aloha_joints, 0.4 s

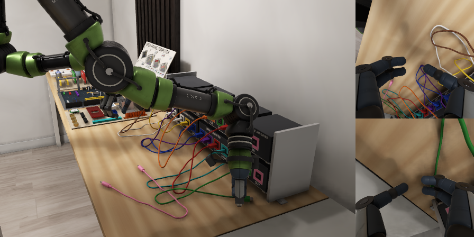R joints 13 26 48 -38 -89 -62, 555 -404 804, 4 -3 -100, 57 82 0, 24, tips 0 -21 128, 12 20 130, -12 20 130. L joints -31 -16 115 -34 -77 -118, 384 110 896, 2 -2 -100, 87 49 0, 32, tips 0 25 130, 12 -24 131, -12 -24 131. Torso joints 736. Base. Camera 113 -978 1305, 39 85 -36, 91 -42 0
[-0.535, -0.287, 2.001, -0.599, -1.338, -2.052, 0.25, 0.000, 0.025, 0.130, 0.012, -0.024, 0.131, -0.012, -0.024, 0.131, 0.230, 0.453, 0.841, -0.659, -1.552, -1.074, 0.19, 0.000, -0.021, 0.128, 0.012, 0.020, 0.130, -0.012, 0.020, 0.130, 0.736, 0.000, 0.000, 0.000]

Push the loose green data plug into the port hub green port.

[-0.535, -0.287, 2.001, -0.599, -1.338, -2.052, 0.25, 0.000, 0.025, 0.130, 0.012, -0.024, 0.131, -0.012, -0.024, 0.131, 0.202, 0.437, 0.913, -0.652, -1.613, -1.087, 0.20, 0.000, -0.022, 0.129, 0.012, 0.020, 0.131, -0.012, 0.020, 0.131, 0.736, 0.000, 0.000, 0.000]
